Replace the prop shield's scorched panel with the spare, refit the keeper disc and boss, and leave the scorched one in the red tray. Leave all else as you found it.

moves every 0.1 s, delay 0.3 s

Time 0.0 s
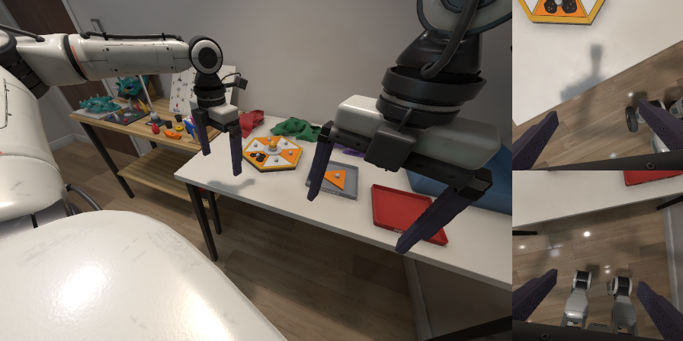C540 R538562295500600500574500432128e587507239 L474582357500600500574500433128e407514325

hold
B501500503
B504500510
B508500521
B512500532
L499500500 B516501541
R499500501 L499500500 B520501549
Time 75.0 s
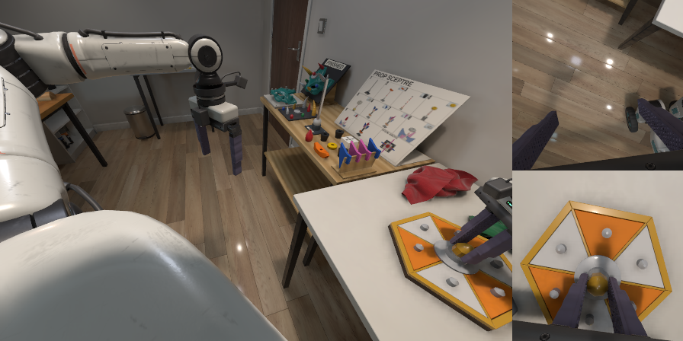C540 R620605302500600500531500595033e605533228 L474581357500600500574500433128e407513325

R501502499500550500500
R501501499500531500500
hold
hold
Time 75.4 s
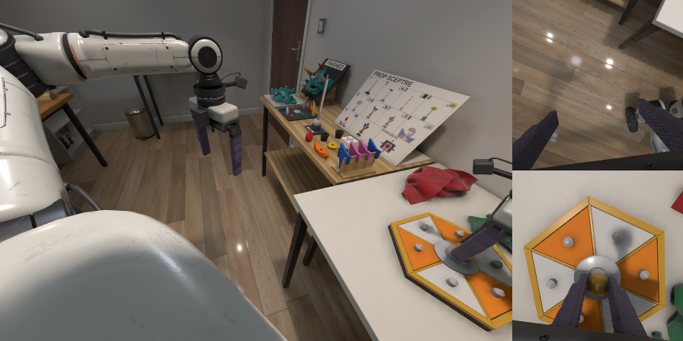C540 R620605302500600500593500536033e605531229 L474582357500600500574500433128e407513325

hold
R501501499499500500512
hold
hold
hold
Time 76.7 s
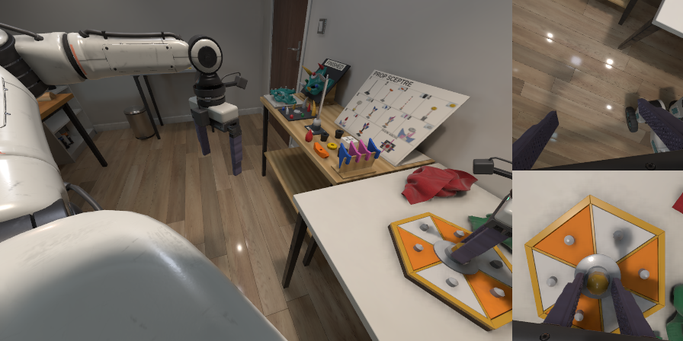C540 R620605302500600499580500560045e604531229 L474581357500600500574500433128e407513325

R500500500500450500500
R500501500500450500500
R500501500500450501500
R500500500500450501500
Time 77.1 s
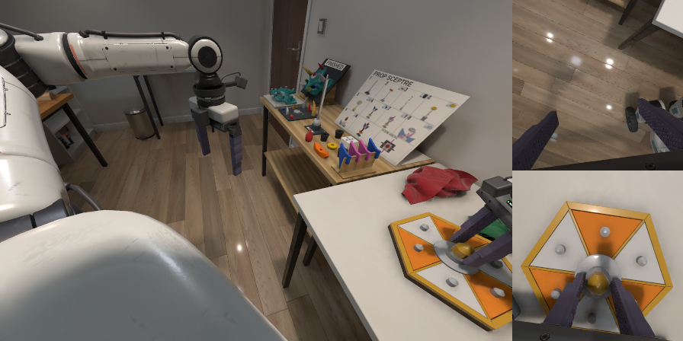C540 R620605302500600500506500600045e605532229 L474581357500600500574500433128e407513325

R500499500500451500500
R500500500500451500500
R500500500500450500500
R500500501501450500500
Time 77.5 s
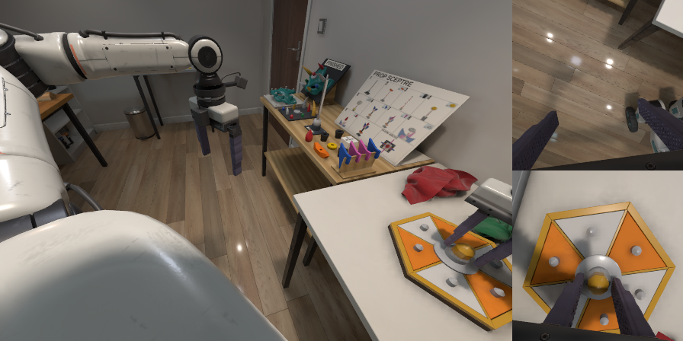C540 R620605302500600500443500582045e605533229 L474581357500600500574500433128e407513325

R500500500500450500500
R500500500500450500500
R500500500500450500500
R500500500500450500500
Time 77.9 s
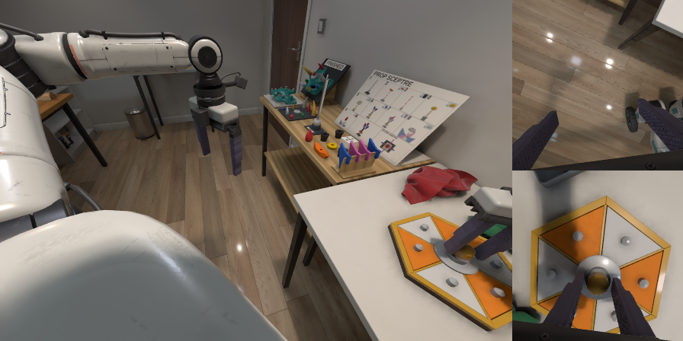C540 R620605302500600500402500520045e605534228 L474581357500600500574500433128e407513325

R500500500500450500500
R500500500500450500500
R500500500500450500500
R500500500500450500500
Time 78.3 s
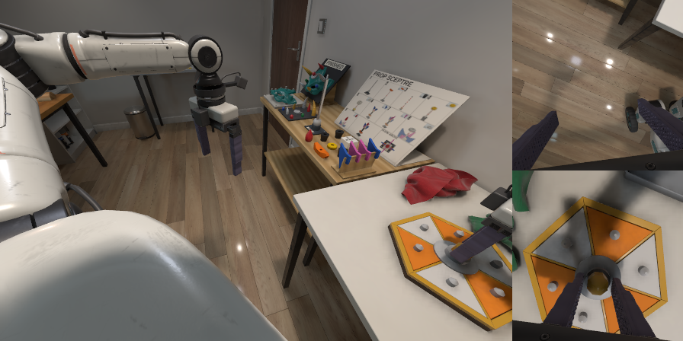C540 R620605302500600500416500446045e605535228 L474581357500600500574500433128e407513325

R500500500499451500500
R500500500499451500500
R500500500500461500500
R500500500500482500500
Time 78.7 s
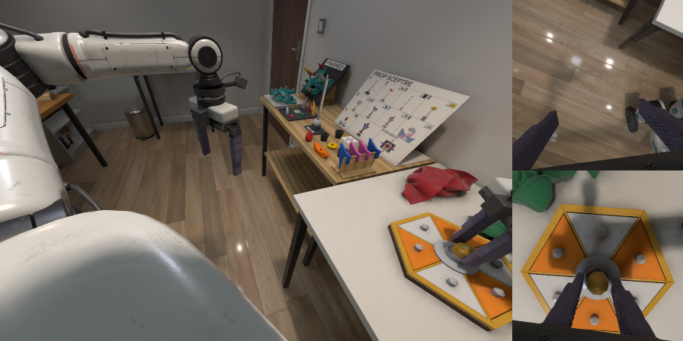C540 R620605302500600500487500401045e605535228 L474581357500600500574500433128e407513325

R500500500500496500500
hold
R500500500500500500460
R500500500500500500460
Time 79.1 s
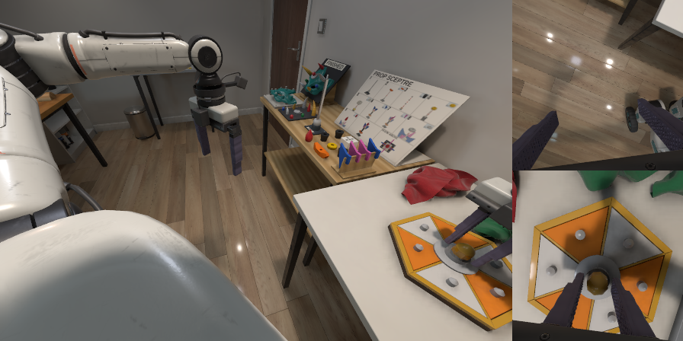C540 R620605302500600500530500405045e605535228 L474581357500600500574500433128e407513325

R500500500500500500460
hold
R500500500500500500467
hold
R500501500500505500500
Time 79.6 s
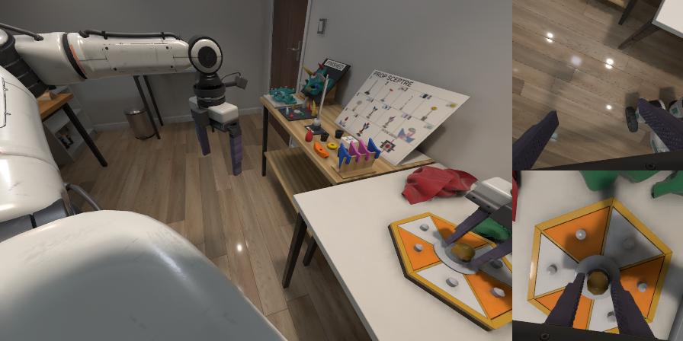C540 R620605302500600500531500405033e605536228 L474581357500600500574500433128e407513325

R500502500500513500500
R500502500500525500500
R500502500500538500500
R500502500500547500500e500498499
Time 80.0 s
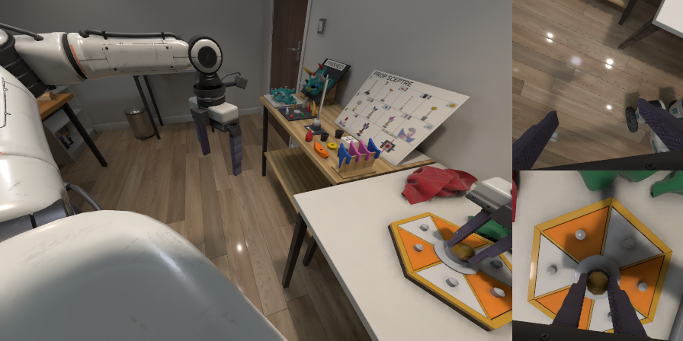C540 R620605302500600500525500403032e605536228 L474581357500600500574500433128e407513325

R500502500500550500500
R500502500500551500500
R500502500500551500500
R500502500500550500500
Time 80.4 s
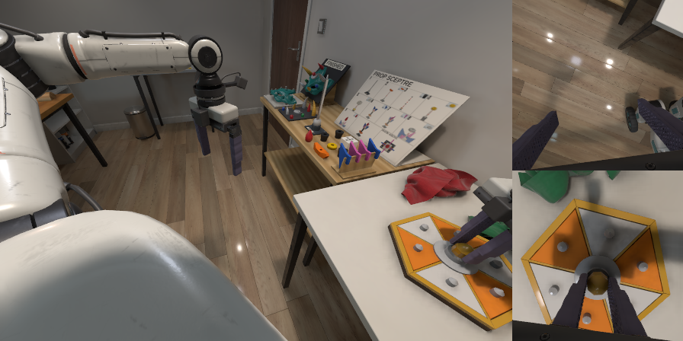C540 R620605302500600500476500403032e605535228 L474582357500600500574500433128e407513325

R500502500500550500500
R500502500500550500500
R500502500500551500500
R500502500500551500500
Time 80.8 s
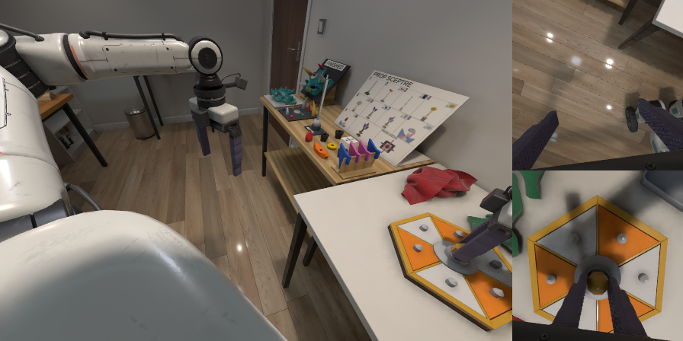C540 R620605302500600500410500456032e605535229 L474582357500600500574500433128e407513325

R500502500500550500500e500497499
R500502500500550500500
R500502500500550500500
R500502500500551500500
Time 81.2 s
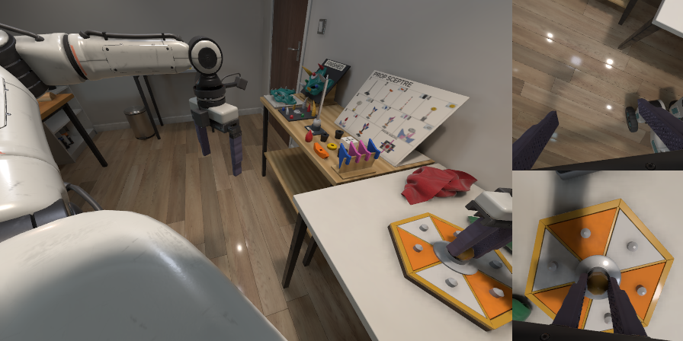C540 R620605302500600500402500521032e605535228 L474582357500600500574500433128e407513325

R500502500500551500500
R500502500500550500500
R500502500500550500500
R500502500500550500500
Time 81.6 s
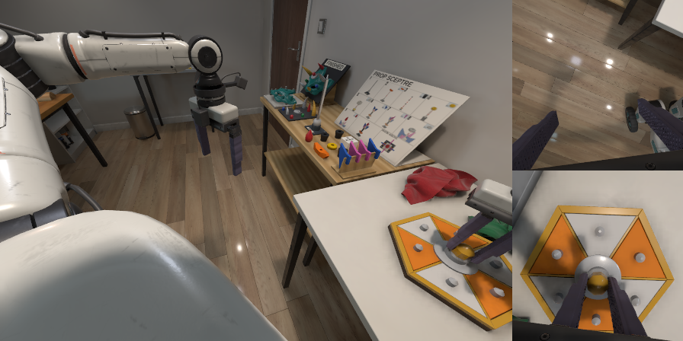C540 R620605302500600500444500583032e605534228 L474582357500600500574500433128e407513325

R500502500500550500500
R500502500500551500500
R500502500500551500500
R500502500500550500500e499494501
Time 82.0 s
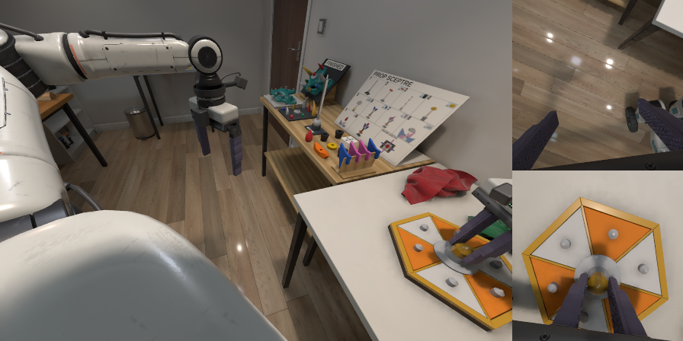C540 R620605302500600500527500596032e605533228 L474582357500600500574500433128e407513325

R500501500500550500500
R500501500500539500500
R500501500500518500500
hold
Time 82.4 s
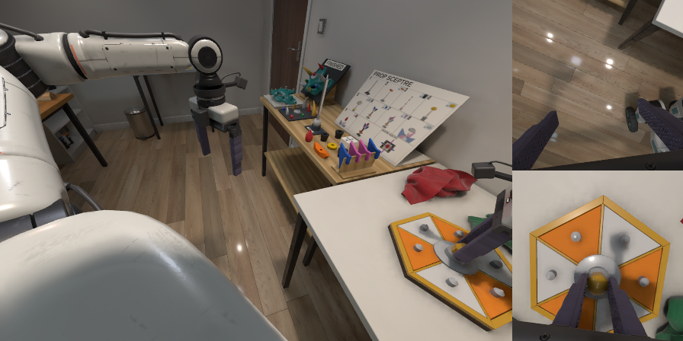C540 R620605302500600500581500559032e605532228 L474582357500600500574500433128e407513325

hold
R500501500500500500513
hold
hold
